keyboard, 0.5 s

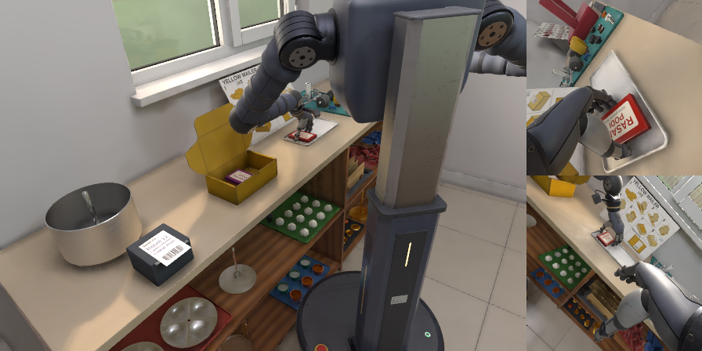R 477 511 1271, -8 100 3, -91 -9 40, 96, tips 15 -12 123, 21 106 124, 4 106 125, -12 106 122, -28 102 103. L 124 634 1359, -17 98 13, -62 0 -79, 79, tips 15 0 124, 21 -93 126, 4 -93 125, -13 -95 121, -28 -95 107. Base. Camera 1433, -4 52 85, 100 8 0

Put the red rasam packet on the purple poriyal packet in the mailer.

L> x27 thumb 0 -22 -1 index 0 12 0 middle 0 9 0 ring 0 11 0 little 1 8 2
